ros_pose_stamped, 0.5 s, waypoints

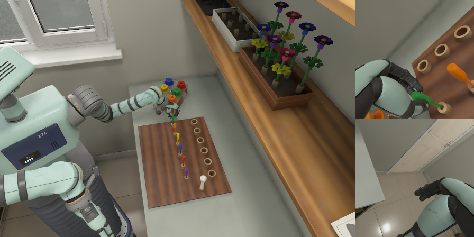R 481 38 363, 0 0 -100, 100 0 0, 81, tips 13 -10 103, 18 89 104, 3 90 105. L 90 635 101, 0 0 -100, -37 -93 0, 13, tips 13 -26 104, 18 -52 105, 4 -52 105. Base. Camera 800 37 1096, -50 45 -74, 66 75 1
right_pose: {position: {x: 0.4808, y: 0.0383, z: 0.3634}, orientation: {x: 0.707, y: 0.707, z: 0.000, w: 0.000}}
right_gripper: {position: 0.0806}
right_thumb: {thumb_x: 0.0126, thumb_y: -0.0103, thumb_z: 0.1033}
right_index: {index_x: 0.0178, index_y: 0.0890, index_z: 0.1043}
right_middle: {middle_x: 0.0034, middle_y: 0.0896, middle_z: 0.1053}
left_pose: {position: {x: 0.0903, y: 0.6352, z: 0.1015}, orientation: {x: -0.983, y: 0.186, z: 0.001, w: 0.002}}
left_gripper: {position: 0.0130}
left_thumb: {thumb_x: 0.0130, thumb_y: -0.0263, thumb_z: 0.1042}
left_index: {index_x: 0.0179, index_y: -0.0520, index_z: 0.1050}
left_middle: {middle_x: 0.0037, middle_y: -0.0519, middle_z: 0.1054}
base: {forward: 0.0000, left: 0.0000, turn_left: 0.000}

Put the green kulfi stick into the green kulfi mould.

right_pose: {position: {x: 0.4800, y: 0.0382, z: 0.3637}, orientation: {x: 0.707, y: 0.707, z: -0.001, w: 0.000}}
left_pose: {position: {x: 0.0903, y: 0.6352, z: 0.1013}, orientation: {x: -0.983, y: 0.186, z: 0.001, w: 0.002}}
left_gripper: {position: 0.0087}
left_thumb: {thumb_x: 0.0120, thumb_y: -0.0278, thumb_z: 0.1040}
left_index: {index_x: 0.0170, index_y: -0.0508, index_z: 0.1052}
left_middle: {middle_x: 0.0037, middle_y: -0.0499, middle_z: 0.1044}
base: {forward: 0.0000, left: 0.0000, turn_left: -0.001}
